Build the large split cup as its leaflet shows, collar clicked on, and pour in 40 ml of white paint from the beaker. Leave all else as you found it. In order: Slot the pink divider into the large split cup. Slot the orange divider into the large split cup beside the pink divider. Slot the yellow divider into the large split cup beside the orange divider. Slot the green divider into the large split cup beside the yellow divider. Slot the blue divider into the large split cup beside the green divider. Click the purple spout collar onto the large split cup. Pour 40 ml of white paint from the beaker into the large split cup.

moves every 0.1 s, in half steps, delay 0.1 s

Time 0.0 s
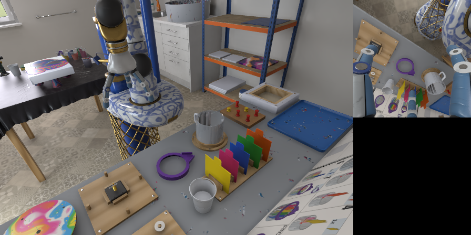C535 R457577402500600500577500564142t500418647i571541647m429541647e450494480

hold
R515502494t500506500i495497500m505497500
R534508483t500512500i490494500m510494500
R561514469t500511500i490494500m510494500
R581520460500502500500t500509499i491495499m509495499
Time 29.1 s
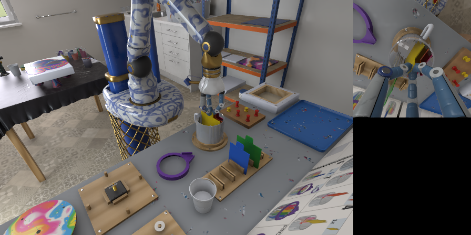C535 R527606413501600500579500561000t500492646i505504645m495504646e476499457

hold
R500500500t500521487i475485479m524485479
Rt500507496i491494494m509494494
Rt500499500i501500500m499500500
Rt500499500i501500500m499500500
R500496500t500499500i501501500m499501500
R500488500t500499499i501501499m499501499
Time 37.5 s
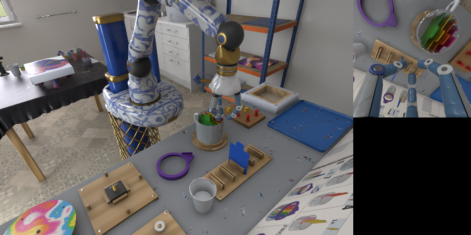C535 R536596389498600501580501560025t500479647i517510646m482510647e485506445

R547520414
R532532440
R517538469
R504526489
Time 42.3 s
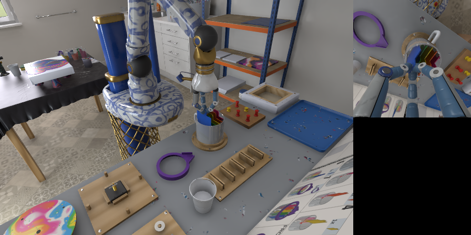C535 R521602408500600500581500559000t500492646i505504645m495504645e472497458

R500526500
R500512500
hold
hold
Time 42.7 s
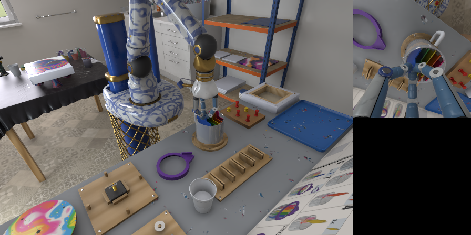C535 R521606408500600500581500559000t500492646i505504645m495504645e474498456

R500500500
Rt500521487i476485479m525485479
Rt500507496i491494494m509494494
R500502500t500499500i501500500m499500500
Rt500499500i501500500m499500500
R499498498t500499500i501501500m499500500
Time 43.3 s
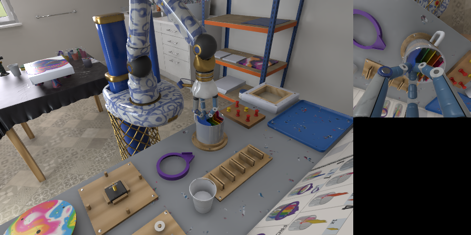C535 R521607408500600500581500559001t500491646i506505646m494505646e474498456

R499494498t500499499i502501499m499501499
R500488500t500495499i506503499m495502499
R498472501t500488500i513506500m488505500
R494454496t500484501i516508501m483508501
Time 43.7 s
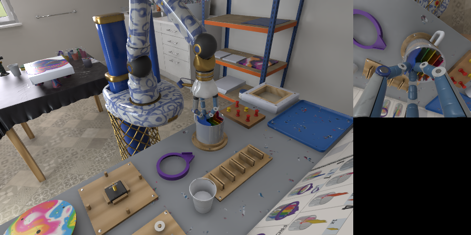C535 R521606408500600500581500559007t500488646i508507645m492507645e474498456

R476446476500498500500t500483501i517508501m483509501
R456450454500494500500t500483500i516508501m484509501
R439470437500492500500t500483500i516509501m484509501
R428490427501492502500t500482500i516509500m484509500
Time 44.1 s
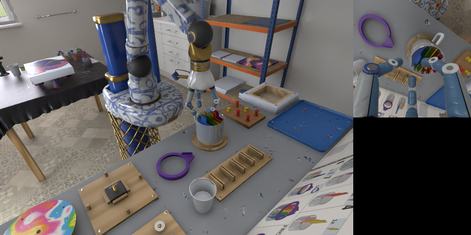C535 R516595403500600500580500560048t500467647i527516646m473516647e469497459

R427500423501492502500t500482500i516509500m484509500
R425508424500492500500t500482500i516509500m484509500
R430526430498492501500t500483500i516509500m484509500
R437548436498492501500t500482500i516509500m484509500
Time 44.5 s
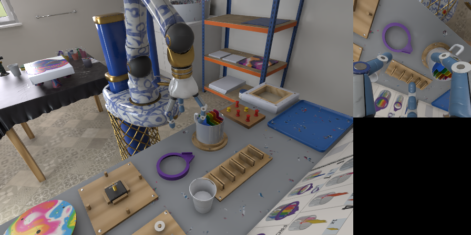C535 R501595387500600501576499565093t500444647i547527647m453527647e468498453

R456572454t500483499i516509499m484509499e518522451
R473592473498498501500t500484499i514509499m486508499
R489602490t500492500
R497600499t500496500
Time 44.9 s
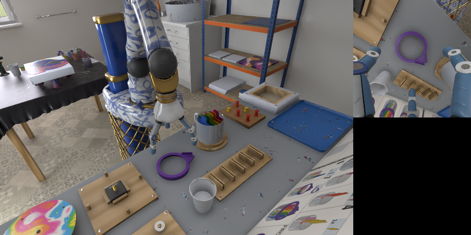C535 R491609377500600501573499568139t500422646i567538647m433538647e471503442

R501580502
R503556503
R502528504
hold
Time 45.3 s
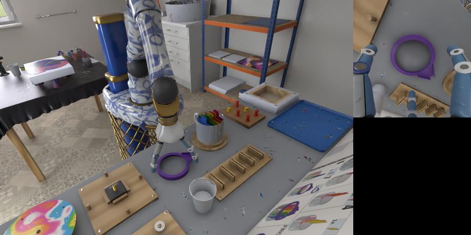C535 R490626377500600501573500568142t500417646i571541646m429541646e475508433

R500500500
hold
R500504500t500504500i497498500m503498500
R501520502500498500500t500509500i492495500m508495500
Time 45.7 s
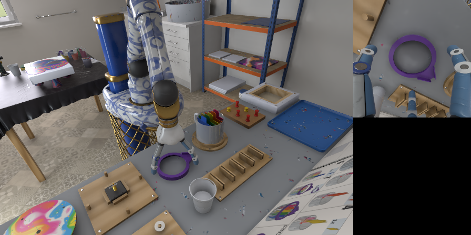C535 R490627377500600500573500568142t500418646i571541646m429541646e475508433

R499536503500496500500t500512500i489493500m511494500
R499542503t500511500i490494500m510494500
R499538503t500508500i490494500m510494500
R500522500t500506500i490494500m510494500
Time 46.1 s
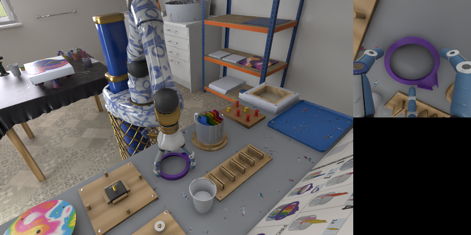C535 R490634377500600500572500569119t500432647i558534647m442534647e476511429

Rt500499501i493496501m506496501
R500502500t500512503i477487501m522487501
Rt500527502i462478496m538479496
Rt500531500i458477493m543477493
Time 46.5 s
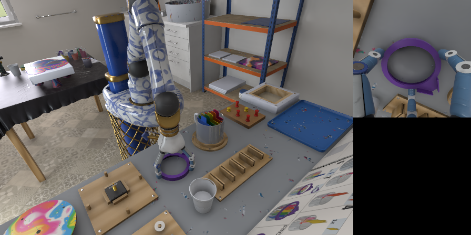C535 R490636377500600500572500569113t500432648i555531647m445530647e476512428

Rt500531500m542478493
hold
Ri458477493
hold
R500498500
R500480500
R501458502
R507434506500508500500
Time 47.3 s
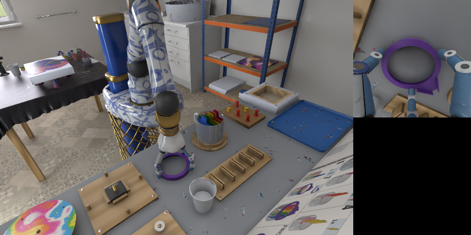C535 R490635377500600500572500569112t500433648i555530647m445530647e476511429

R514416511500518500500
R519406518500526500500
R523404523502534499500
R527412525502536499500
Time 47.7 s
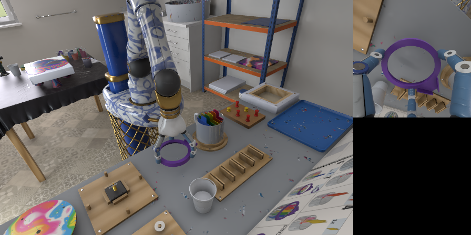C535 R493618380500600499580500561112t500433648i555530647m445530647e473504440

R529424526503538501500
R533446529501538502500
R534468533500538500500
R535484535502538499500
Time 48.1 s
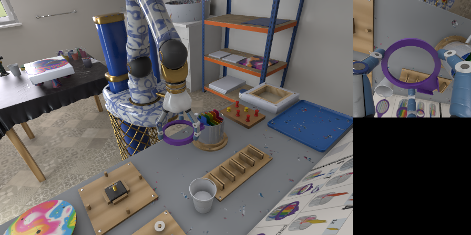C535 R499602385500600499593500537112t500433648i555530647m445530647e471499450

R537494534502536499500m541476493
R537498534502536499500
R538500536500538500500
R538500536500538500500
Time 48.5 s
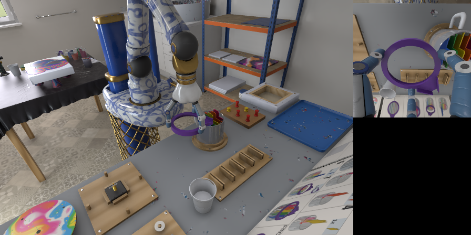C535 R506600393500600500600500509112t500433648i555530647m445530647e472498454

R538500536502536499500
R535500535502536499500
R538500536499538498500
R538498536499538498500
